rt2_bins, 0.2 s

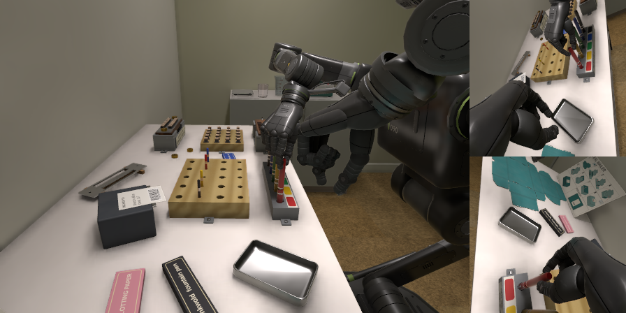R 410 60 146, 0 0 -100, 60 80 0, 5, tips 15 33 125, 16 61 126, 6 45 63, -10 43 56, -22 42 51. L 386 301 224, 0 0 -100, -58 81 0, 6, tips 15 -32 124, 15 -61 125, 6 -44 74, -10 -40 66, -21 -39 60. Base. Camera 522 641 402, 1 -92 -39, -100 -1 1

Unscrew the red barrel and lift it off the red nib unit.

0 128 128 128 128 128 68 233 128 125 128 128 130 128 128 128 128 128 128 128 128 128 128 128 128 128 128 128 128 239 128 128 128 128 128 128 128 128 128 128 128 128 128 128 128 128 128 128
